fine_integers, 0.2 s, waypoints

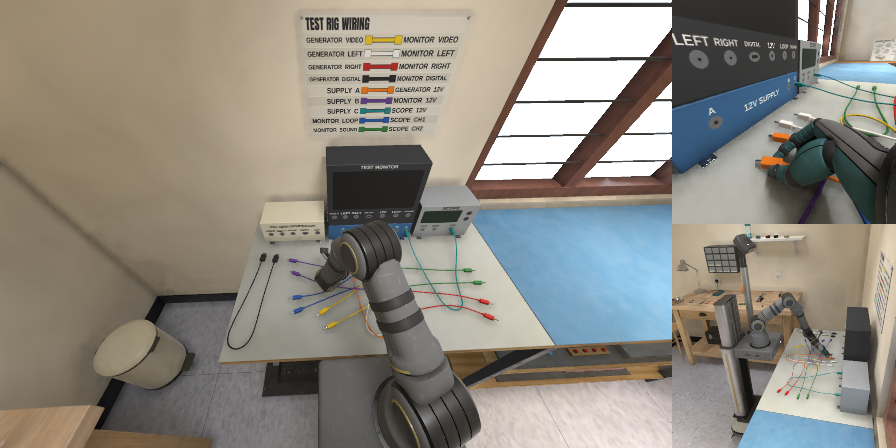R 542 83 11, 72 13 -69, 18 -98 0, 0, tips 13 30 104, 17 49 106, 5 37 60. Base. Head -3 45. Camera 21 155 718, 71 -4 -71, -5 -100 0
54198,8332,1135,-28065,-2617,-12133,0,1307,3001,10448,1673,4853,10558,525,3652,6006,0,0,0,-528,7845

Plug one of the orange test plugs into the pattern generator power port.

54181,8304,1399,-28065,-2617,-12134,0,1407,3701,10148,1473,4053,10257,525,3652,5706,1,-5,-2,-550,7839
